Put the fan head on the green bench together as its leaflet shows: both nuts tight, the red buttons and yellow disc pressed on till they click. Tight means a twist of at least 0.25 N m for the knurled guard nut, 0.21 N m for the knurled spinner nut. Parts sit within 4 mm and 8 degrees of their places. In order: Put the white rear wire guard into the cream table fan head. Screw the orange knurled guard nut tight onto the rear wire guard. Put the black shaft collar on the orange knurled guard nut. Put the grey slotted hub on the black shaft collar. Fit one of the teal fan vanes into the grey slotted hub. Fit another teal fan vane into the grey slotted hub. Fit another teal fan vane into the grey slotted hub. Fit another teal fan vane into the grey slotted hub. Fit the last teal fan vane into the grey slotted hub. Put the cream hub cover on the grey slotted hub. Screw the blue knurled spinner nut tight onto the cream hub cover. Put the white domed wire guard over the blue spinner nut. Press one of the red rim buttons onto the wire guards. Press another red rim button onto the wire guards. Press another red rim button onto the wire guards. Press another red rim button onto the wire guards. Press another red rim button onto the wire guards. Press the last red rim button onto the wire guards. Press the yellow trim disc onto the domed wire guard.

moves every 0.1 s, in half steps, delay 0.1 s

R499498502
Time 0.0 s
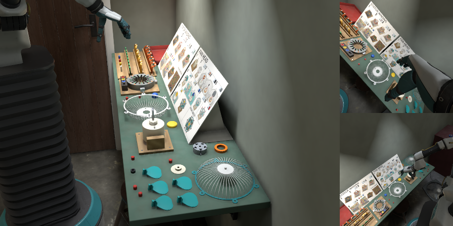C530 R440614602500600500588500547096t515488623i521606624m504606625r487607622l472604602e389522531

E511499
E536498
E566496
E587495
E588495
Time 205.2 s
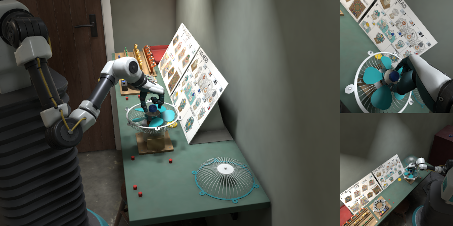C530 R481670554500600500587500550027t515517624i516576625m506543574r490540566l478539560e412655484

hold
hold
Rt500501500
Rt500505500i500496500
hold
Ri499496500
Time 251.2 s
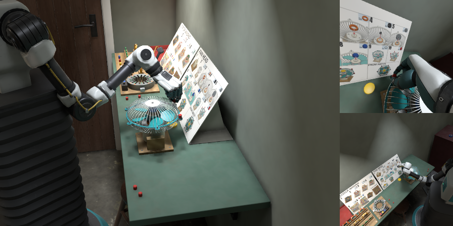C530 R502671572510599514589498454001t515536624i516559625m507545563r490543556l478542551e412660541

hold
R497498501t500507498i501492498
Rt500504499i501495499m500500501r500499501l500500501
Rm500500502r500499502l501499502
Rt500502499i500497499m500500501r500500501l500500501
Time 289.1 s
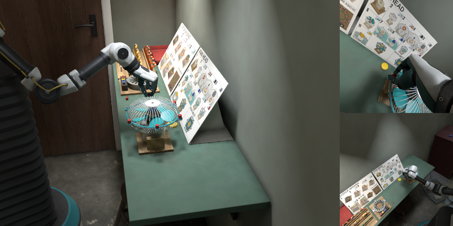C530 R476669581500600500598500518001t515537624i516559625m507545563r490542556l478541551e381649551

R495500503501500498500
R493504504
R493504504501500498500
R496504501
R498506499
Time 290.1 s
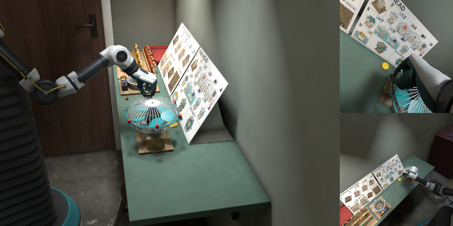C530 R475671581502600500598498518001t515536624i516559625m507545563r490543556l478542551e380650551

Rt501506498i501495498
R496498501t499500500i500501500r500499500l500499500
R498496501t500498500i500502500
R498492501t500496500i500504500
R500484500499500502500
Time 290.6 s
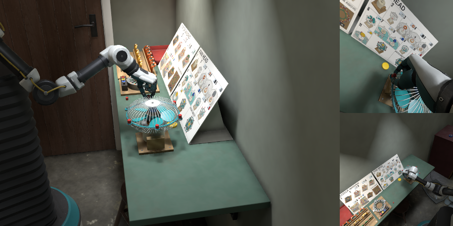C530 R475671581502600500598498518003t515535625i516561625m507545563r490542556l478541551e380650551

R500478500
R499484502499500502500t500497500i499500500m500499505r500499504l501500501
Rm500499506l501498505
Ri499500501m499500507r500499507l501499504
Rm499500506r500499505
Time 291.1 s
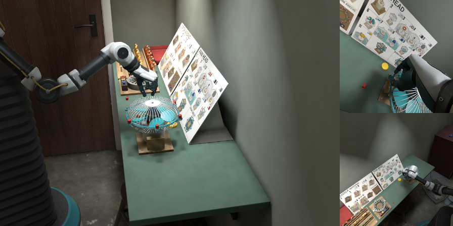C530 R476669581500600500598500518008t515530624i515563625m507544567r490541560l478540554e381649552

Rm500500505r500499504l500500502
Rm500499504
Rm500500502r500500502l500500502
Rm500500501l500500502
hold
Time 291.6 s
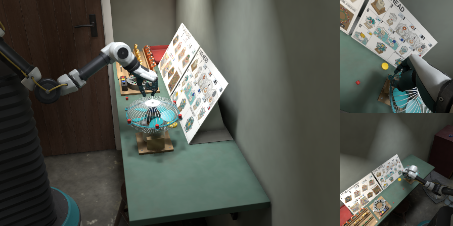C530 R476669581500600500598500518009t515530624i515564626m506543574r490540565l478540557e381649552

Rl500500502
hold
Rl501500501
Rl501499501
hold
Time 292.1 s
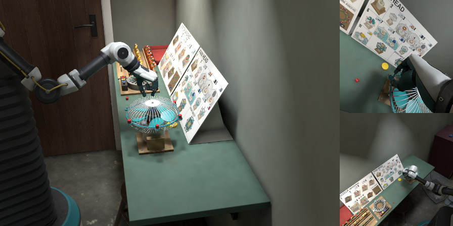C530 R476669581500600500598500518009t515530624i515564626m506543574r490540566l479540559e381649552

hold
R485504523500506500500t500498500i500501500
R473514546500514500500t500497500i500502500
R462530562500518500500
R457546563500520500500
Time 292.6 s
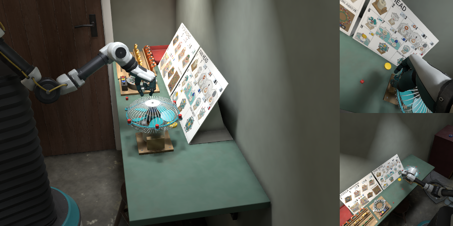C530 R472671587500600500599500511011t515528624i515565626m506544574r490540566l479539560e379651557

R458564555500522500500
R463576542500522500500
R475584530500522500500
R483582522501522498500
R489570516499518498500
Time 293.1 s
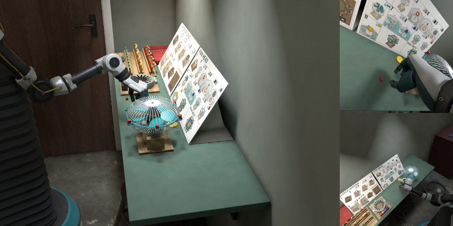C530 R464691599499600500600501491013t515527624i515566626m506544574r490540566l479539560e367657571

R493554510498514499500
R496526507
hold
hold
hold
R498516499500498500500
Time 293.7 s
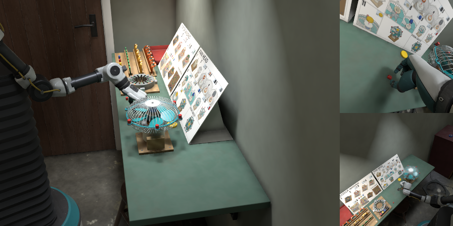C530 R463701601500600500598500482013t515527624i515566626m506544574r490540566l479539560e365657575

R500534500
R499534502501498498500
R499524502501498498500
R498512501
hold
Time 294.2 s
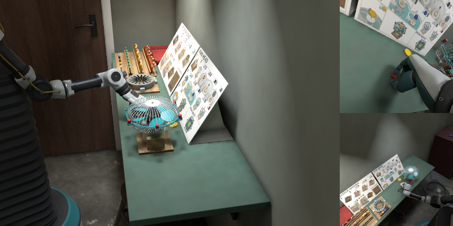C530 R463709602500600500599500484013t515527624i515566626m506544574r490540566l479539560e364657575

Ri500502500
hold
Rt500506500i500495500
Rt500505500
Rt500505500
Rt500505500i501493500
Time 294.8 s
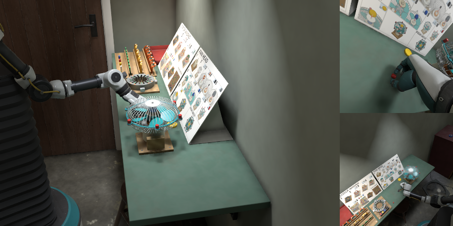C530 R464709602500600500599499484008t515531624i515564626m506544574r490540566l479539560e365657575

Ri501493500
Rt500504500i501492499
Rt500501500i501494499
Rt500505498i501492497l500500499
Rt501510496i502488496m500500497r500500497l500500497
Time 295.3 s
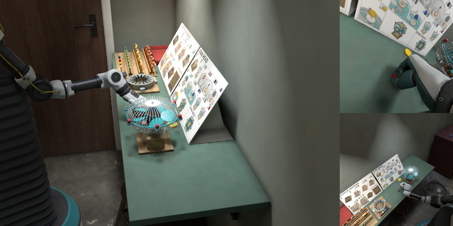C530 R464709602501600500599499484002t515534625i516559627m506544574r490540566l479539560e365657575

Rt501513495i502487495l501500497
Rm500500497
Rm500500497r500500497l501501497
Rt501511497m500500497
Rm500500497r500500497
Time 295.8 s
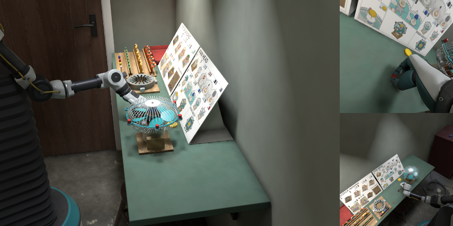C530 R464709602501600500599499484001t515535624i516557626m507544570r491540562l480539557e365657575

Rt502511497m500500497r500500497l500500498
R496496501
R496490501t502512496m500500497r499501497l500500498
R498480499t502511497i502490497m500500497l500501498
R498474499t501507498i501494498
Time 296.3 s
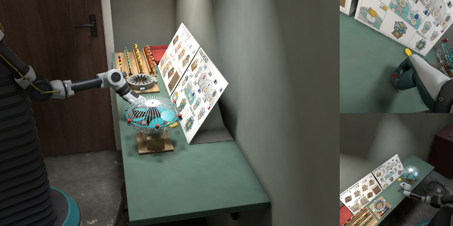C530 R463708602500600500599500484001t515534624i516557626m507544566r491540558l479540553e364658575

Rt501506499i501495499m500501499r500502500l500501500
R496492501m500500501r500501501
Rm500500502l500500501
Rt501506498i501493498r500500501l500500501
R499496502500502500500
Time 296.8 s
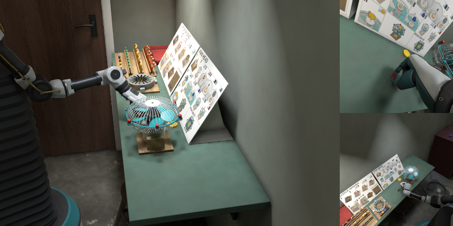C530 R463705601500600500599500484002t515535625i516558626m507544565r490542558l478541552e364658574

R499496502500510500500
R498494499500518500500
R498496501500522500500
R498496501500520500500
R498504501
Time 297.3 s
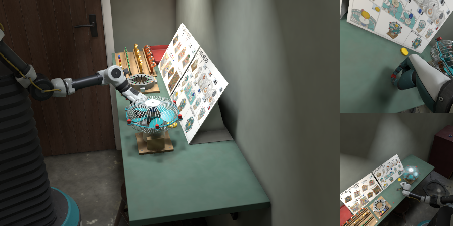C530 R463705601500600500596500473002t516534624i516558626m507544566r490542558l478541553e365657577

R498510501
R498514499
R498512499
R498506499
R498500501
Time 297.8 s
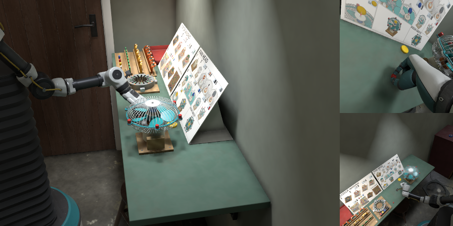C530 R463709601500600500595500469002t516534624i516558626m507544566r490542558l478541553e366656578

Rt501508498i501493498r500500501
Rt501509497i501492497r499500500
Rt501507498i501493498m500500499r500500499
Rt500502499i500498499m500500499r500500499
Rt500499500i500501500m500500501
Rt500497500i500504500m500500501
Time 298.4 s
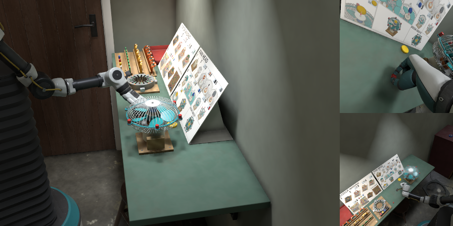C530 R464709602500600500595500469002t515534624i516557626m507544565r490542558l478541553e366656578

Rt500495500i499506500
Rt500492500i499511500m500499503r500500502l500500502
Rt500494500i499512500m500498504l500500503
R498498499500502500500t500498500i499511500m500499504r500499506l501498505
Rt500501500m500499503l501498503
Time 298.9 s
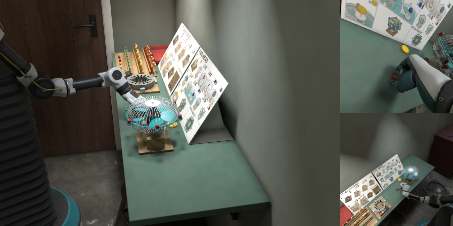C530 R463709602500600500595500469013t515526624i515565625m507543569r490542560l478541555e366656578

R498498499500500500500i499504500r500499505l501499503
Rt500505500i500498500m499501503
R498492501t500509498i501492499m499501501r500500499l500501500
R498486501t501513497i502487498m500500498r500500497l500500497
R498474501m500500497
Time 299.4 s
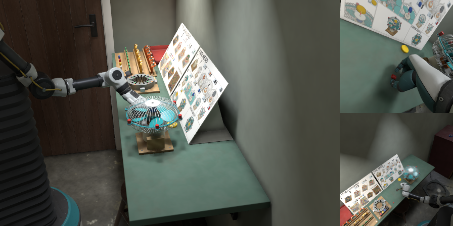C530 R463709601500600500595500468011t515530624i515568625m506543573r490540565l479539559e366656578

R498466499t500493501i499503501m500500502r500500502l500500501
R498462501m500500502r500500502l500500502
R498466501t499490502
R498476501m500501502r500500501l500500501
hold
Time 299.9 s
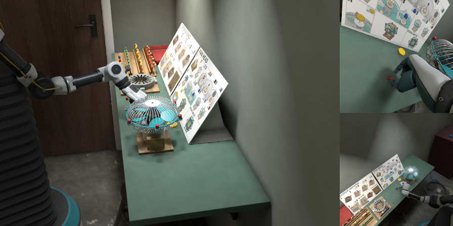C530 R463701602500600500595500468011t515528624i515566625m506543573r490540565l478539558e366656578

hold
hold
R497498495509500496500
R494498490521498493500
R493502488529496492500
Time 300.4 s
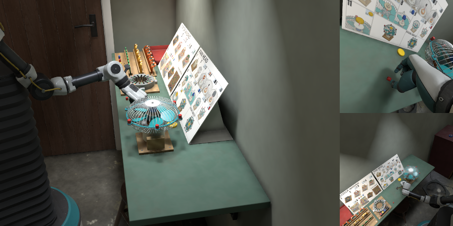C530 R463701601501600505595500468013t515527624i515567625m506544574r490540566l478539559e365657576

R493504488532498488500
R493506490532498488500
R493506490532496488500
R493506490532496488500
R493504488534498489500
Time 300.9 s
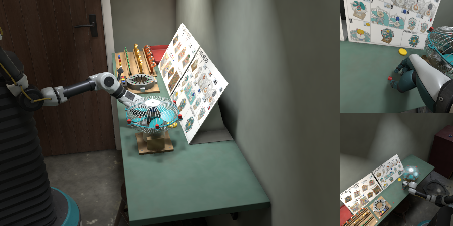C530 R462702599510594534596500472013t515527624i515567625m506544574r490540566l478539559e359662562

R492502485534498489500
R492500483534498491500
R492502485529498494500
R494502490522498496500
R497500495513498497500
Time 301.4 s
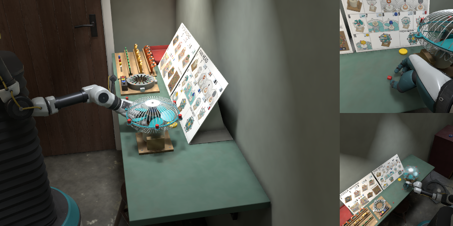C530 R461703596516579559596500473013t515527624i515567625m506544574r490540566l478539559e353664548

hold
hold
R498498501
hold
hold
R499498502
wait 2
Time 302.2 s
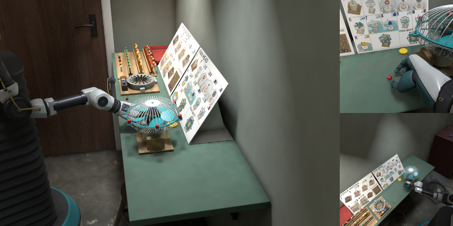C530 R461704596517576563597500474013t515527624i515567625m506544574r490540566l478539559e353663545

hold
R500512515
R503524526498502499500
R505526526
R505518520
R501510511
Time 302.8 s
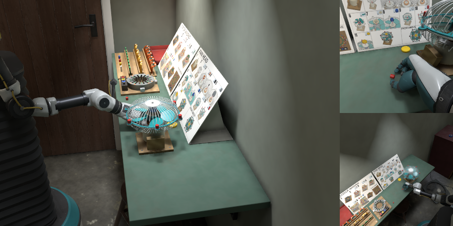C530 R462708600517577562596500473013t515527624i515567625m506544574r490540566l478539559e354664550

hold
R496502501500500500500i500499500
hold
Rt499504500i500495500
hold
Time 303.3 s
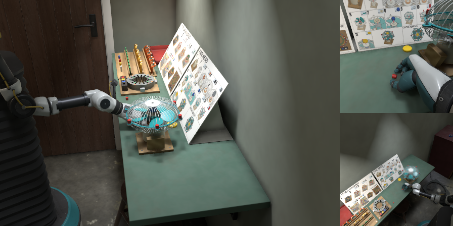C530 R462709601518576562596500473013t516527624i515567625m506544574r490540566l478539559e354664552

Ri500495500
R498502499t499504500i500494500
Ri500494500
Rt499504500i501494500
Rt499504500i501493500
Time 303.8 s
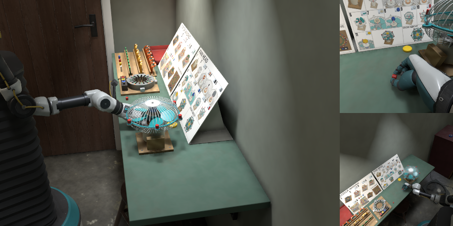C530 R462709601518576562596499473004t516532624i516560626m506544575r490540566l478539559e354664552

Rt499504500i501493500
Rt499503499i500495498
Rt499507497i501492496m500500498r500500499l501500499
Rt500511496i502488495m500500497r500500497l501500497
Rt500512496
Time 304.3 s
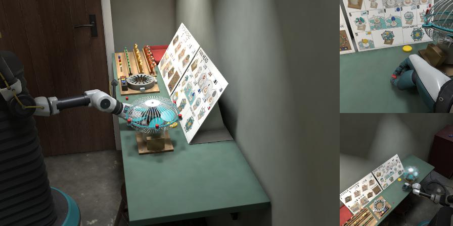C530 R462709601518576562596500473002t516533624i516556626m506544574r490540565l479539559e354664552

Rm500500497r500500497
Rm500500497r500500497l500500498
Rm500500497l500501498
Rm500500497r500500497l501501498
Rm500500497r500500497l500501498
R497498497
